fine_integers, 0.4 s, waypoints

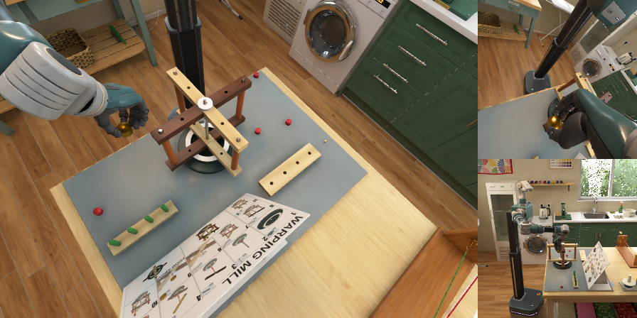R 517 -315 270, 14 -11 -98, -77 61 -18, 22, tips 16 28 124, 21 64 125, 4 66 126, -12 59 122, -28 61 110. Base. Camera 861 -227 726, -35 24 -91, 41 91 9
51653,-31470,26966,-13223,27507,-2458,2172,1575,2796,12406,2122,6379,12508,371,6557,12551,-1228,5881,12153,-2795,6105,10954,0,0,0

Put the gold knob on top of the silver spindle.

51126,-23216,29213,-19841,22690,-2012,783,1502,4297,12003,2041,5557,12232,448,5751,12250,-1230,5957,12154,-2749,6191,10955,2,-7,-1
